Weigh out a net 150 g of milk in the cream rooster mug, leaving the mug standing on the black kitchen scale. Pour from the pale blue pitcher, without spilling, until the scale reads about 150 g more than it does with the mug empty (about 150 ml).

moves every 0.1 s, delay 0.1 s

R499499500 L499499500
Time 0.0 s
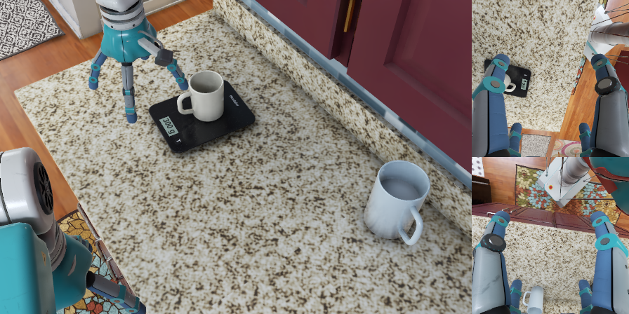C551 R456629309499600499501501600126t500427623i572500623m500572623r428500623e468593240 L461635405501600500499500400126t500573623i573500623m500427623r427500623e395585437

R499501500 L499501500
R499505500e501510501 L499505500e500507500
R500511500e501519502 L499511500e500514500
R500518500e502525502 L500517500e500519500
R499522500e502528501 L500522500e500520500
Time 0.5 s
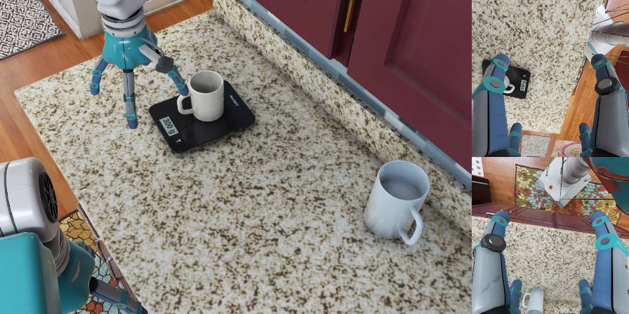C551 R456633309499600499501501600126t500427623i572500623m500572623r428500623e469597240 L461639405500600500499500400126t500573623i573500623m500427623r427500623e395588437

R499525500e502529501 L499525500e500520500
R499522500e502526501 L499522500e500519499
R499519500e501523501 L499519500e500519499
R500519500e501523500 L499519500e500519499
R500519500e501523500 L500519500e500519499
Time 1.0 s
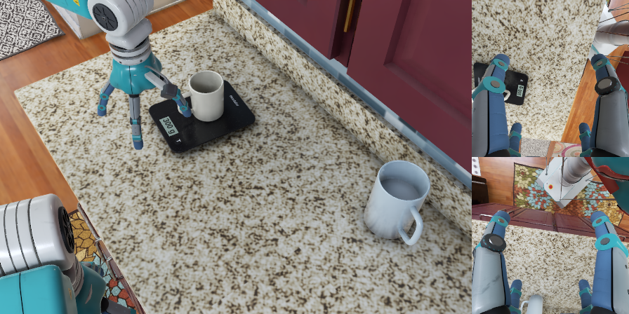C551 R456646309499600499501501600126t500427623i572500623m500572623r428500623e469611241 L461652405500600500499500400126t500573623i573500623m500427623r427500623e395599436

R499519500e501523500 L500520500e500519499
R499519500e501523501 L499519500e500519499
R499519500e501523501 L499518500e500519499
R499520500e501523501 L499519500e500519499
R500519500e501523501 L499520500e500518499
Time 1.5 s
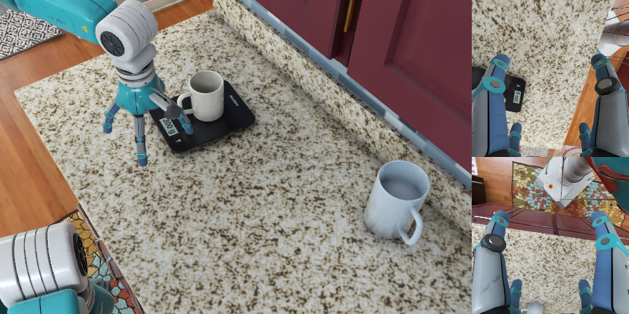C551 R456657309499600499501501600126t500427623i572500623m500572623r428500623e470624241 L461664405500600500499500400126t500573623i573500623m500427623r427500623e395609436

R500518500e501522501 L499518500e500517499
R499517500e501521501 L499516500e500516498
R499516499e501521501 L499516499e499516498
R499513500e501519501 L499513499e499517498
R499507500e500513502 L499507500e499512499
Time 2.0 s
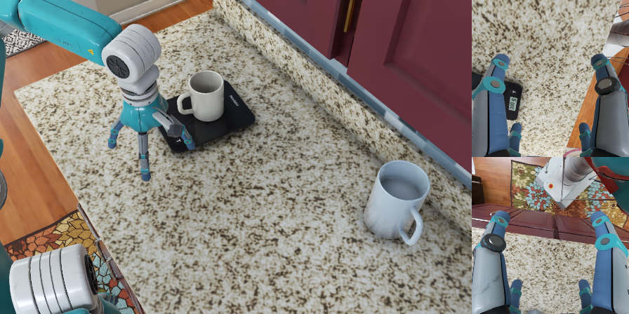C551 R456667309499600499501501600126t500427623i572500623m500572623r428500623e471636242 L461674405500600500499500400126t500573623i573500623m500427623r427500623e395619435

hold
hold
hold
hold
L500500500
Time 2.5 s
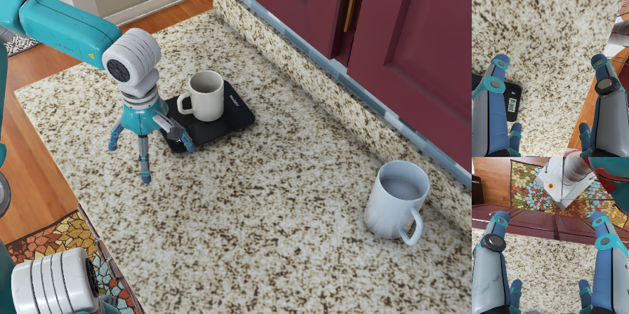C551 R456668309499600499501501600126t500427623i572500623m500572623r428500623e471639242 L461675405501600500499500400126t500573623i573500623m500427623r427500623e394621435

Li501500500r499500500
Li506500497r494500497
Li512500494r488500494
Li515500492r485500492
Li514500491r486500491
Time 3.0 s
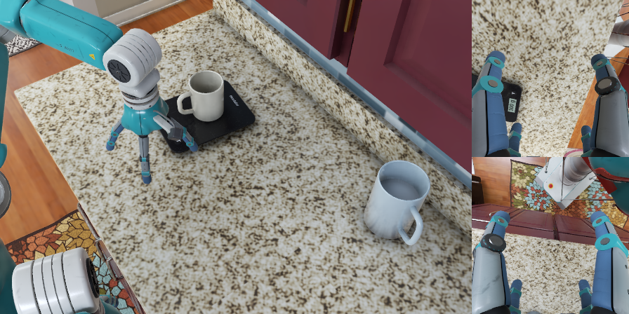C551 R456669309499600499501501600126t500427623i572500623m500572623r428500623e471639242 L461675405500600500499500400126t500573623i580500620m500427623r420500620e395622435

Li510500493r490500493
hold
Li505500496r495500496
hold
L501499500t500496500i505500496m500504500r495500496
L505499500500500499500t500493502i503500498m500511503r497500498
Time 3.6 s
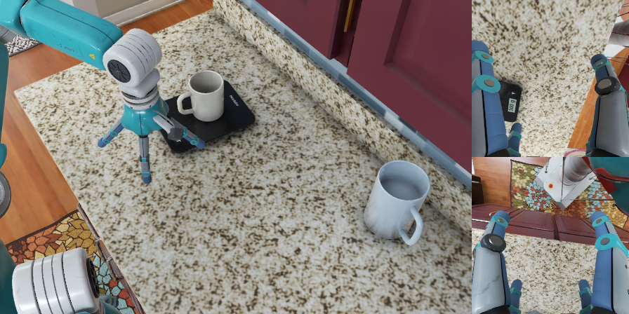C551 R456669309499600499501501600126t500427623i572500623m500572623r428500623e471639242 L461675405500600500499500400126t500573623i593500612m500427623r407500612e395622435

L511499499500500497500t500499500i502500498m500501500r498500498
L520500498500501495500t500496501m500507502
L529500497499501494500t500486502i498500502m500521503r502500502
L539501497499501492500t500499500i501500499m500499500r499500499
L546501496500501490500t500493501i498500502m500510501r502500502
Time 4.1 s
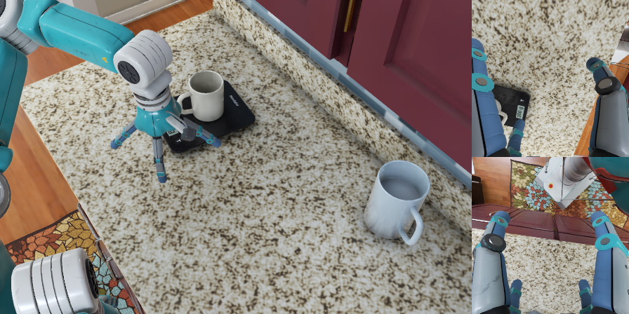C551 R456669309499600499501501600126t500427623i572500623m500572623r428500623e471639242 L470675405507600499498499400112t500564625i595500609m500438626r405500609e404633440

L548501495500501489500t500508497i501500499m500488496r499500499
L548501495499502489500t500505498i502500498r498500498
L548502496499502488500m500490497
L549502496500502488500
R499499500 L549502495500502488500
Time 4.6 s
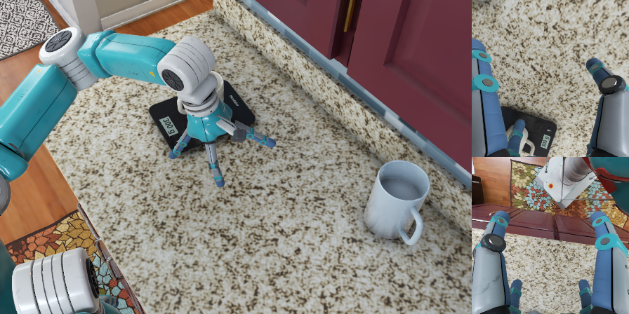C551 R456669309499600499501501600126t500427623i572500623m500572623r428500623e471639242 L497677403526596497495498400119t500567623i594500610m500434624r406500610e425653439

L549502495499502487500
L548503496499501487500
L548504496500501487500
L548504495500502486500
L548504495499502486500
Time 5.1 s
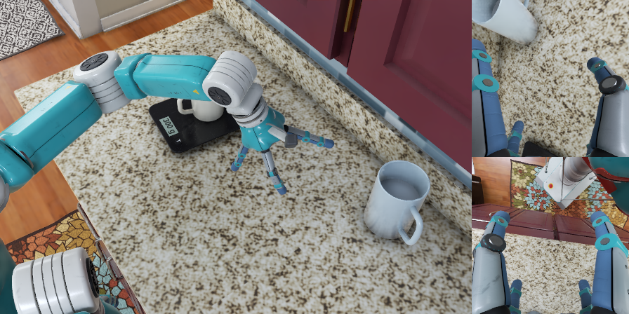C551 R456669309499600499501501600126t500427623i572500623m500572623r428500623e471639242 L525679401547588495492499400121t500567623i594500610m500432623r406500610e439660431

L548505496499502486500
L547506496499502486500
L546507495499502486500
L542508496499502487500
L534507497499501489500
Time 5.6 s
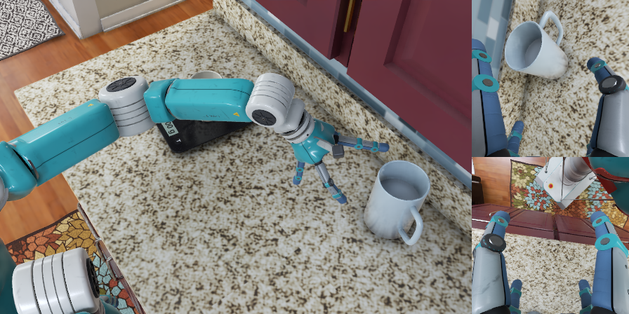C551 R456669309499600499501501600126t500427623i572500623m500572623r428500623e471639242 L552682398567573491488499401121t500567623i594500610m500432623r406500610e451667422

L526505498499501492500
L516503498500501495500
L508501498
L503500499
hold
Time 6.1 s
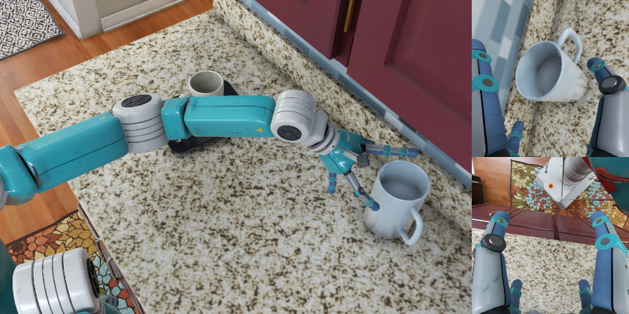C551 R456669309499600499501501600126t500427623i572500623m500572623r428500623e471639242 L565685397576565489486500401121t500567623i594500610m500432623r406500610e456670415

hold
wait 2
L498498501
L498497501
hold
L499497500
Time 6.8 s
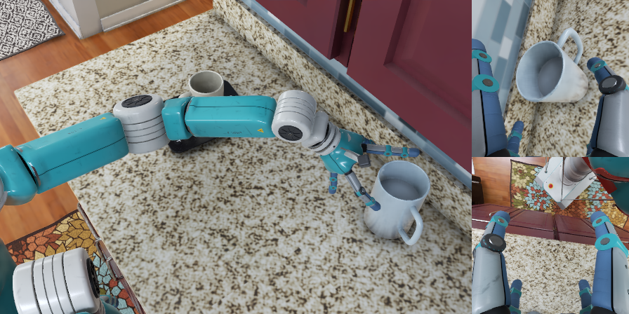C551 R456669309499600499501501600126t500427623i572500623m500572623r428500623e471639242 L565685397576564490486500401121t500567623i594500610m500432623r406500610e456670415

hold
hold
L501500499t500494500m500505500
L504501498
L509504496
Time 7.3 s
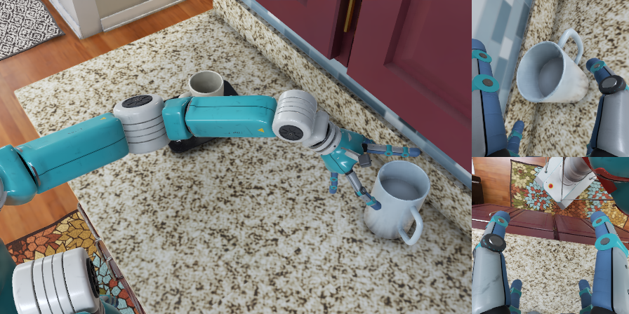C551 R456669309499600499501501600126t500427623i572500623m500572623r428500623e471639242 L566685397576564489486500401116t500564623i594500610m500435623r406500610e457670415

L513506496t500498500m500504500
L514508495t500499500m500504500
L514510496t500498500m500504500
L514510497t500497500m500504500
L512509498t500497500m500504500
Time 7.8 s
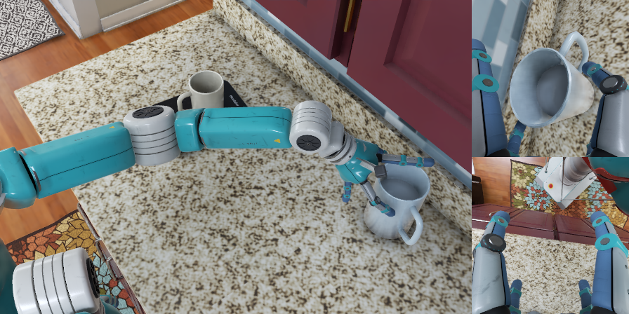C551 R456669309499600499501501600126t500427623i572500623m500572623r428500623e471639242 L574690395576564489486500401106t500560623i594500610m500441623r406500610e462670408

L509506498t500497500m500504500
L505504499t500497500m500505500
L502501500t500497500m500505500
Lt500497500m500505500
Lt500497500m500505500
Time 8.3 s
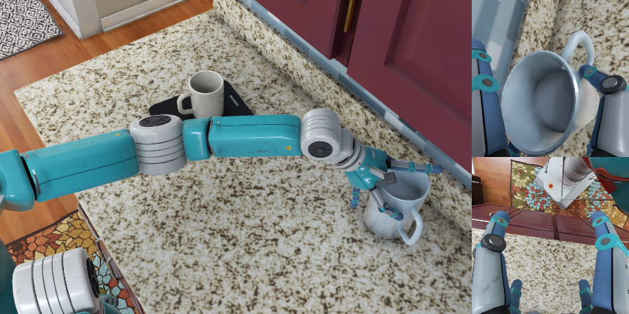C551 R456669309499600499501501600126t500427623i572500623m500572623r428500623e471639242 L578694394576564489486500401095t500556623i595500610m500447623r405500610e465670402

Lt500502500m500505500
Lt500499500m500501500
Lt500488500i500500499m500516499r500500499
Lt500475498i498500502m500533494r502500502
Lt500468495i495500504m500543487r505500504
Li495500504r505500504
L499497500t500468494i495500504m500544485r505500504
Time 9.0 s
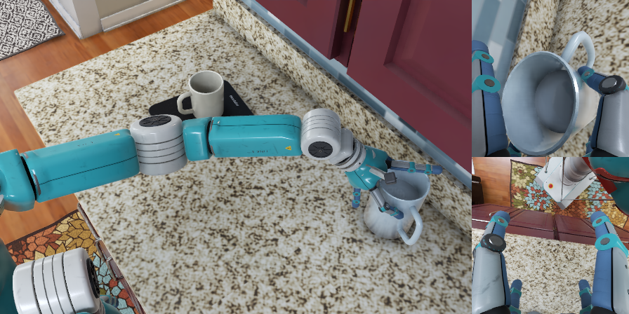C551 R456669309499600499501501600126t500427623i572500623m500572623r428500623e471639242 L578694394576564489486500401088t500553623i592500612m500451623r408500612e465670402

L499495500i495500503r505500503
L499491500
L498488501
L497483501i495500503r505500503
L495481501500499499500i494500503r506500503
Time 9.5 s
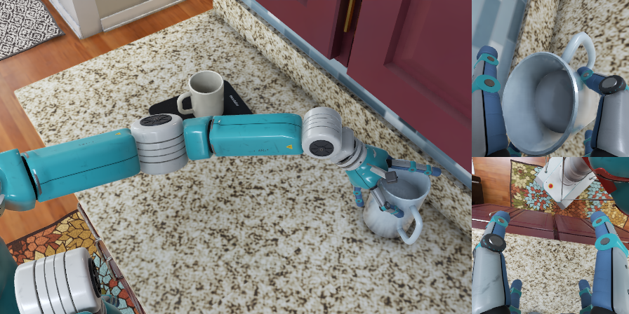C551 R457669309499600499501501600126t500427623i572500623m500572623r428500623e471639242 L578693395575565490486500401088t500553623i585500617m500451623r415500617e465669402

L492479503
L490481505500498499500i495500502r505500502
L487483507499498499500i495500502r505500502
L484485509499497500500e490503515
L481486511500496500500
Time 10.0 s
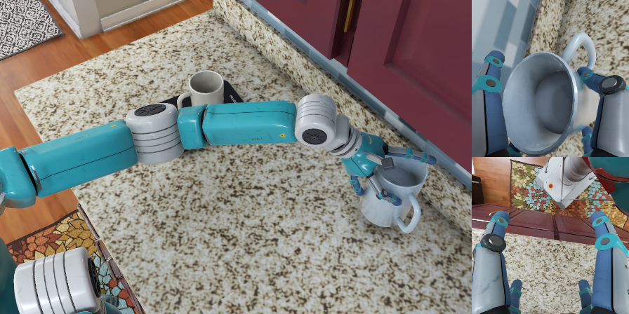C551 R456669309499600499501501600126t500427623i572500623m500572623r428500623e471639242 L574685397576564491489500401088t500553623i577500621m500451623r422500620e463667407

L478489513500496499500
L475490515500496499500
L472494517500495500500
L470496519500494500500
L467496521499494500500
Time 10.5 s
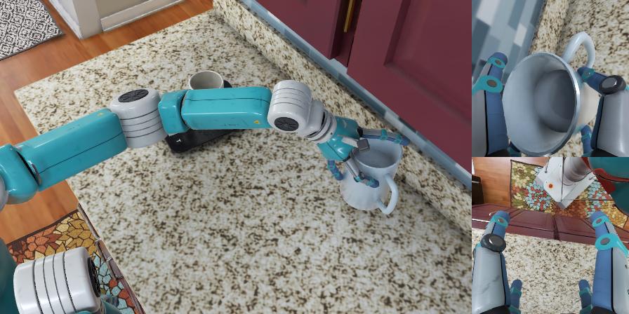C551 R456669309499600499501501600126t500427623i572500623m500572623r428500623e471639242 L562682405577564498497500400088t500553623i575500622m500451623r424500621e453669419

L464495522499494499500
L463495523500493499500
L462495524500492500500
L461495525498492500500
L460495526497493499500
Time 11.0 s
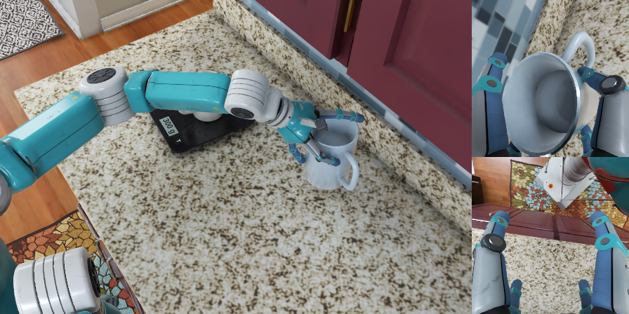C551 R456669309499600499501501600126t500427623i572500623m500572623r428500623e471639242 L544681417576564508510500401088t500553623i575500622m500451623r424500621e436668433

L459495526496492499500
L459494526494492499500e457484516
L461493524492492498500e457480513
L469492520493494498500e464474508
L476492515494495498500e469469504
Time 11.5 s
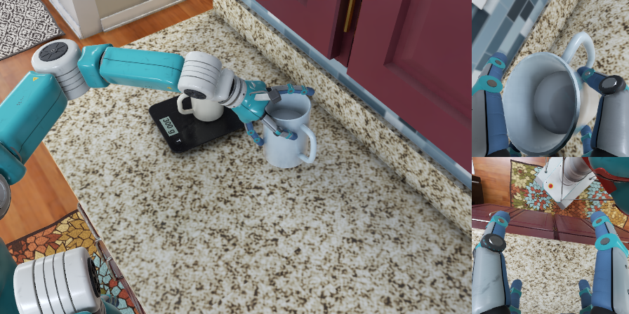C551 R456669309499600499501501600126t500427623i572500623m500572623r428500623e471639242 L523681431576564513524490404088t500553623i575500622m500451623r424500621e413659442

L479492512494496498500e474471501
L479492511493496498500e476485501
L479492512492496497500e476507503
L478490514492495496500
L476489516491495496500
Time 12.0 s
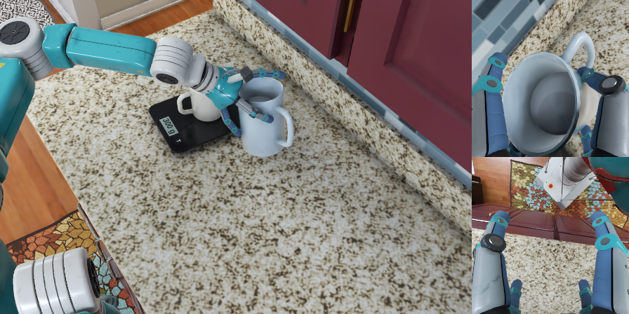C551 R456669309499600499501501600126t500427623i572500623m500572623r428500623e471639242 L511679438577563511531477408088t500553623i575500622m500451623r424500621e399651444

L474488516489495495500
L475488516488494494500
L477488515488495494500
L480489513488496494500
L483491510490496494500
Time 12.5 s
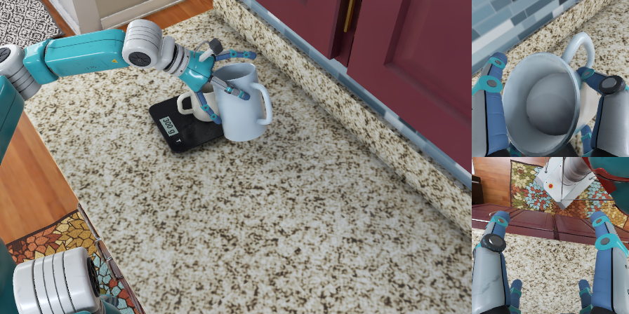C551 R456669309499600499501501600126t500427623i572500623m500572623r428500623e471639242 L499676447581559506537457418088t500552623i575500622m500451623r424500621e386667444

L486492508492497495500
L489493506493498496500
L491494505494498497500
L493495503496499497500
L496495501497500498500
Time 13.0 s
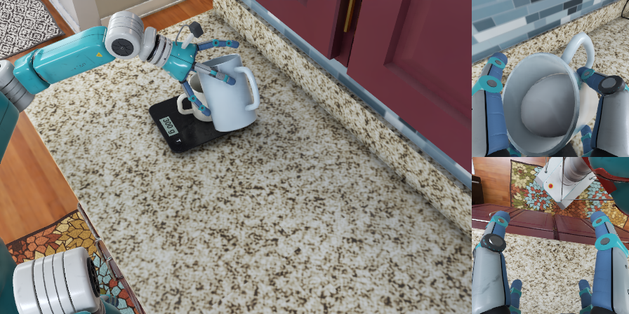C551 R456669309499600499501501600126t500427623i572500623m500572623r428500623e471639242 L492674452585553502537443427088t500552623i575500622m500451623r424500621e381675443

L497496500498500499500
hold
L499496499499500499500
L499496499
hold
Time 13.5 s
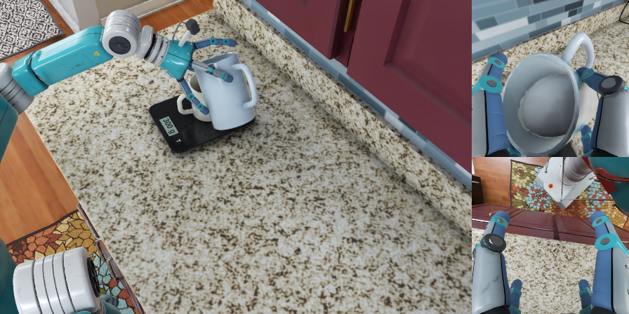C551 R456669309499600499501501600126t500427623i572500623m500572623r428500623e471639242 L491674452585552501537441428088t500552623i575500622m500450623r424500621e380676442

hold
hold
hold
L498496499
L498496498
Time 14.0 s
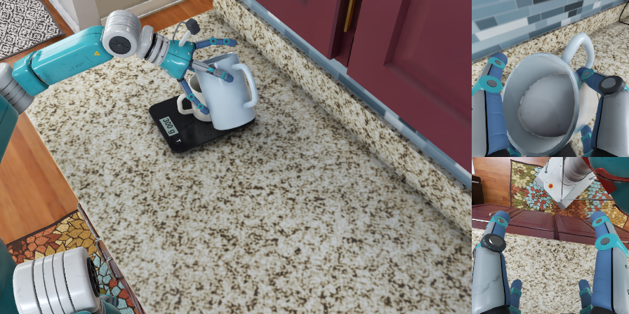C551 R456669309499600499501501600126t500427623i572500623m500572623r428500623e471639242 L491674452585552501537441428088t500552623i575500622m500450623r424500621e380676442

hold
hold
hold
hold
hold
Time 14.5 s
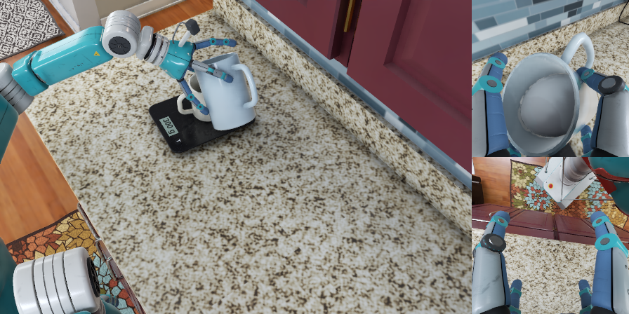C551 R456669309499600499501501600126t500427623i572500623m500572623r428500623e471639242 L491674452585552501537441428088t500552623i575500622m500450623r424500621e380676442

hold
hold
hold
hold
L498496500499500499500
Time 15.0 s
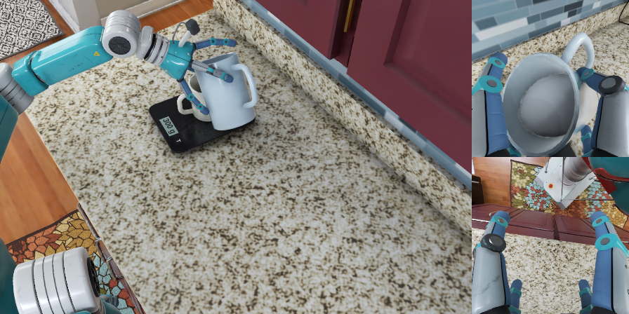C551 R456669309499600499501501600126t500427623i572500623m500572623r428500623e471639242 L491674452585552501537441428088t500552623i575500622m500450623r424500621e380676442

hold
L498497501497500498500
L497498501496500498500
L496499502495500498500
L495499504494501497500
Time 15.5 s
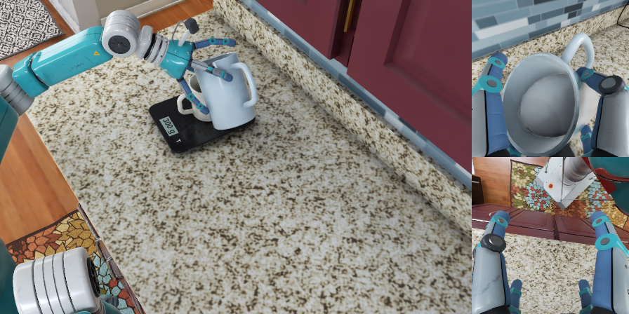C551 R456669309499600499501501600126t500427623i572500623m500572623r428500623e471639242 L491674452586551499536438430088t500552623i575500622m500450623r424500621e380677442

L494499505492501496500
L494499505491501496500
L495499504491501496500
L495499504491501496500
L495499504490500495500
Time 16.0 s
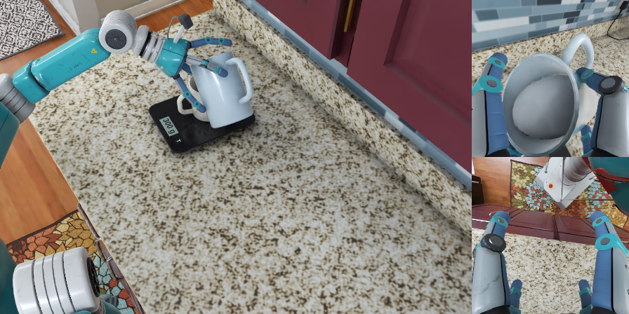C551 R456669309499600499501501600126t500427623i572500623m500572623r428500623e471639242 L489675455589546491531428438088t500551623i575500622m500450623r424500621e379682440

L496498503491500495500
L497498502492500496500
L498497501493500496500
L498497500494500497500
L498497500495500497500
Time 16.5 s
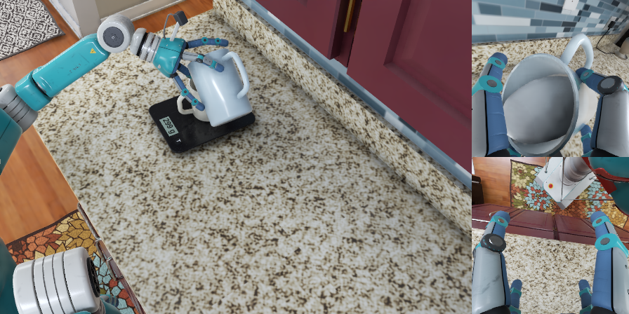C551 R456669309499600499501501600126t500427623i572500623m500572623r428500623e471639242 L488676457591538485526417450088t500551623i575500622m500449623r424500621e379688439

L498497500496500498500
L498497500497500498500
hold
L499496499498500498500
hold
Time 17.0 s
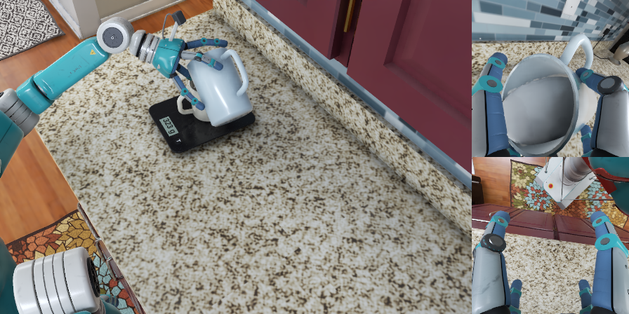C551 R456669309499600499501501600126t500427623i572500623m500572623r428500623e471639242 L488676457592535483524414454088t500550623i575500622m500449623r424500621e379690438

L498497499497500499500
L498497500
L498496500498500498500
L498496500498500498500
hold
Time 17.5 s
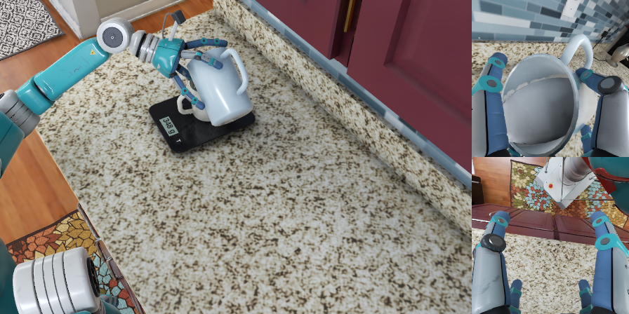C551 R456669309499600499501501600126t500427623i572500623m500572623r428500623e471639242 L488676457593533482522413457088t500550623i575500622m500449623r424500621e380691438

L499497500498500499500
L499497499497500499500
hold
L498496499498500498500
L498496500498500498500
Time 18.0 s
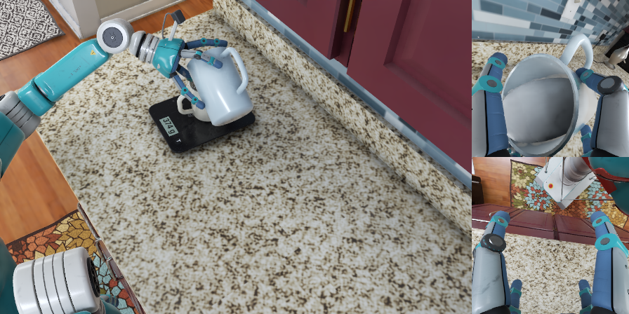C551 R456669309499600499501501600126t500427623i572500623m500572623r428500623e471639242 L488676457593532481522411459088t500550623i575500622m500449623r424500621e380691437

L498496500498500498500
hold
L499497499498500499500
L499497499498500499500
L499497500498500499500
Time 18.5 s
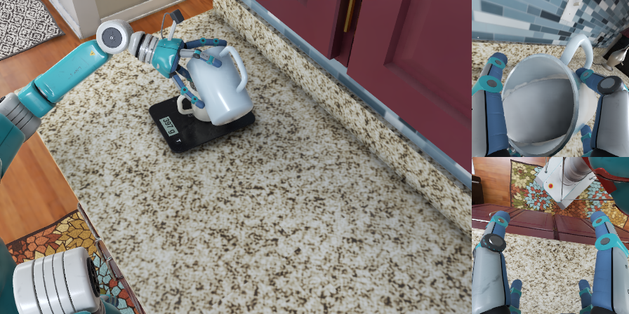C551 R456669309499600499501501600126t500427623i572500623m500572623r428500623e471639242 L487676457593530480520410461088t500550623i575500622m500449623r424500621e380692437

hold
hold
L498496499499500499500
hold
hold
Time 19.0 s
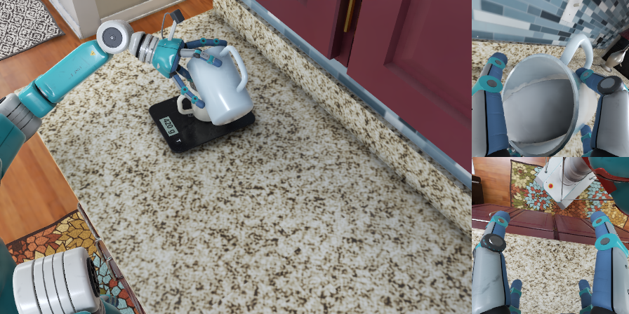C551 R456669309499600499501501600126t500427623i572500623m500572623r428500623e471639242 L487675457594529480520410462088t500550623i575500622m500449623r424500621e380692437

L499497500499500499500
hold
hold
hold
hold
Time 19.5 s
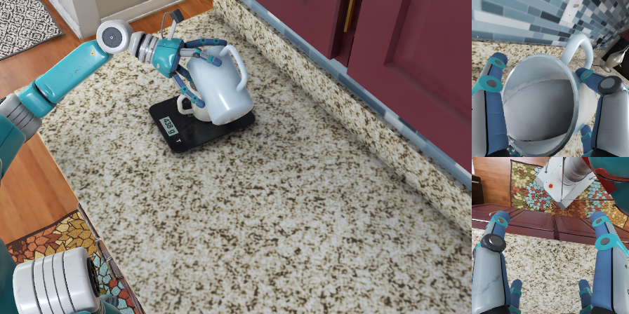C551 R456669309499600499501501600126t500427623i572500623m500572623r428500623e471639242 L487675458594529480520410462088t500550623i575500622m500449623r424500621e380693437

L499496499500500500500
L499496499502500500500
L499496498504500501500
L499495498505500502500
L499494498507500504500
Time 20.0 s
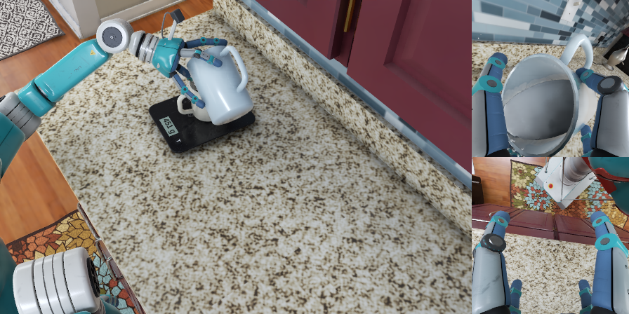C551 R456669309499600499501501600126t500427623i572500623m500572623r428500623e471639242 L488675457593531481521411459088t500550623i575500622m500449623r424500621e380691437

L499495498509500505500
L500495497510500505500
L500495497511500505500
L502495496512501505500
L504495495512501505500
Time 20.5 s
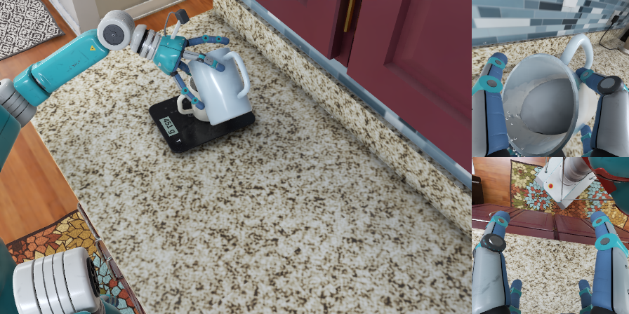C551 R456669309499600499501501600126t500427623i572500623m500572623r428500623e471639242 L488674456589543488529423443088t500550623i575500622m500449623r424500621e379684440

L507497493512502506500
L510498490512503506500
L514499487512503505500
L519500485512504504500
L523502482511505505500
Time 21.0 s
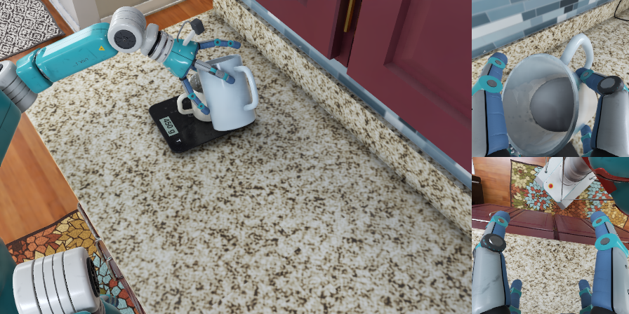C551 R456669309499600499501501600126t500427623i572500623m500572623r428500623e471639242 L494675452583555497535443426088t500551623i575500622m500449623r424500621e383674443

L526503479511505505500
L530503476512506504500
L533502475512507503500
L530501478510507502500
L524500482508506502500
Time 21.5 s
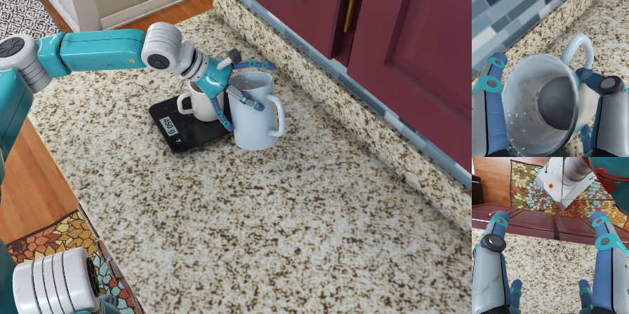C551 R456669309499600499501501600126t500427623i572500623m500572623r428500623e471639242 L510679440578563502530465411088t500551623i575500622m500449623r424500621e397658445

L522500483506505502500e528504497
L528500479507506501500e537526496
L537500473509508501500e548534490
L543499469510509501500
L545497466509509500500
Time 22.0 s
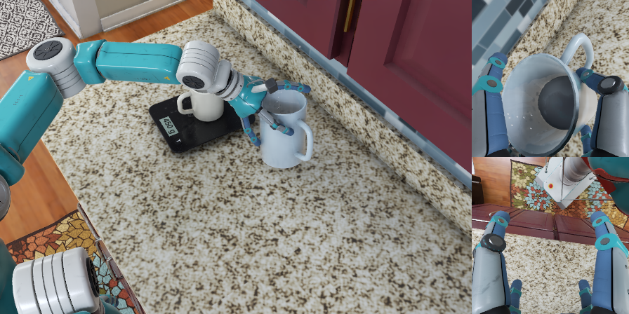C551 R456669309499600499501501600126t500427623i572500623m500572623r428500623e471640242 L526682430575566504521481404088t500551623i575500622m500449623r424500621e416662442

L544497466508509500500
L543496467507509500500
L542497469506509499500
L540496471505508499500
L536495473503508499500
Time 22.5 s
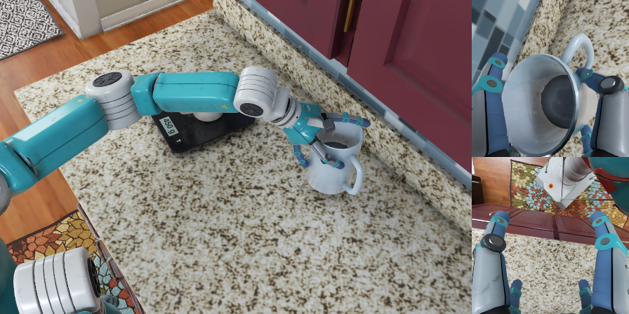C551 R456669309499600499501501600126t500427623i572500623m500572623r428500623e471639242 L551684413574567501505496400088t500551623i575500622m500450623r424500621e443669428

L533495475501507499500
L529498478500506499500
L526499480500506499500
L521502483500505499500
L517504486500503499500
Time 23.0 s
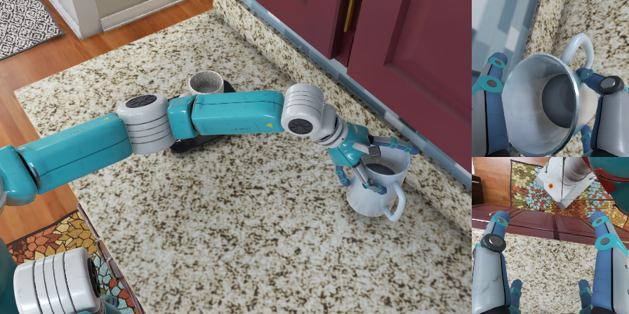C551 R456669309499600499501501600126t500427623i572500623m500572623r428500623e471639242 L569685400574567493492499400088t500551623i575500622m500450623r424500621e460667411

L513507490500502500500
L509507492500502499500
L506507494500502499500
L502507497
L500505498
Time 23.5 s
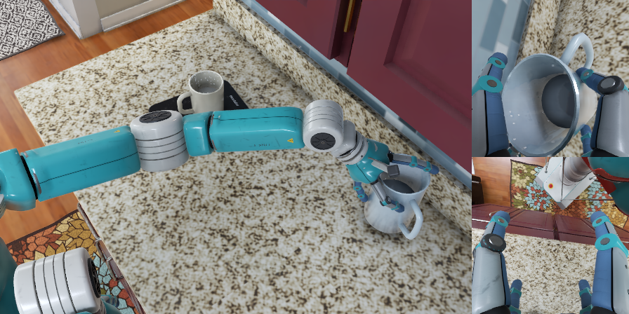C551 R456669309499600499501501600126t500427623i572500623m500572623r428500623e471639242 L577690395574567490487499401088t500551623i575500622m500450623r424500621e466667401

L499504499
L498501500501500500500
L498498500
hold
L498498500
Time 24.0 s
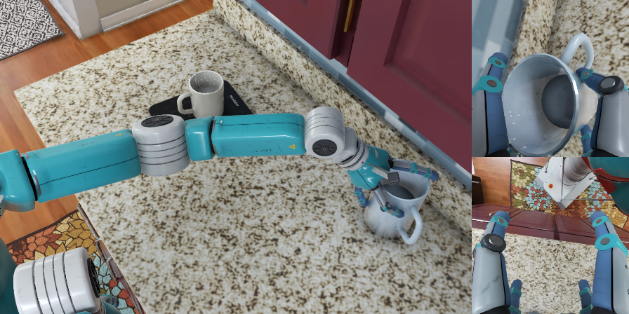C551 R456669309499600499501501600126t500427623i572500623m500572623r428500623e471639242 L578693394574567490487500401088t500551623i575500622m500450623r424500621e467668400

hold
hold
L499499500t500477496m500536492
Lt500492500m500513500
Lt500501500m500499500
